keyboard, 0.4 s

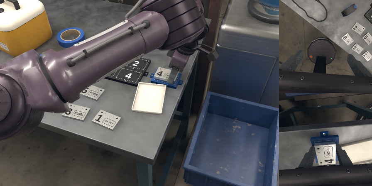R 90 652 702, -23 97 10, -38 0 -93, 50. L -479 374 599, 0 100 0, 98 0 19, 110. Camera 1536, -3 73 69, 100 4 0

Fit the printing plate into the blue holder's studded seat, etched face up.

R> f6 x10
